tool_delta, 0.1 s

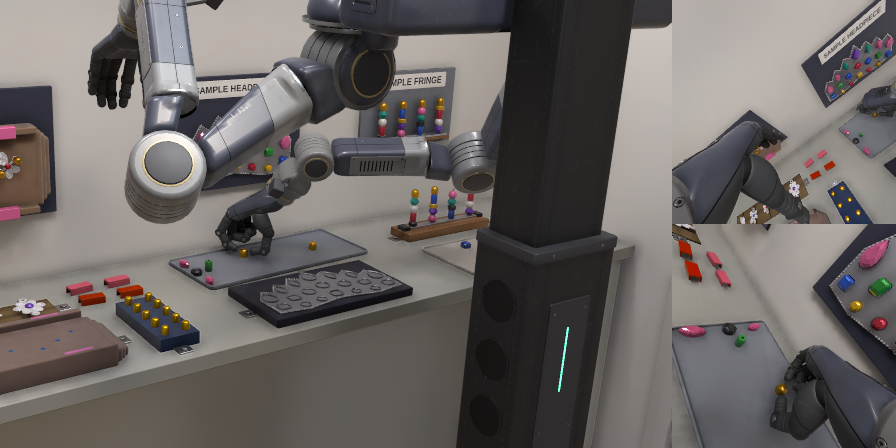R -139 606 1638, -5 100 2, -95 -5 31, 12, tips 17 27 106, 17 66 108, 7 43 74, -10 40 66, -22 39 59. L -285 285 1377, 0 100 0, 57 0 -82, 96, tips 15 12 123, 21 -106 124, 4 -106 125, -13 -107 122, -28 -104 102. Base. Camera 1434, 2 31 95, 100 -6 0

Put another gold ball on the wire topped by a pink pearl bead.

R500500503500500500493t500505500i500496500m500500500r500500500l500500500 L500500500500500500500
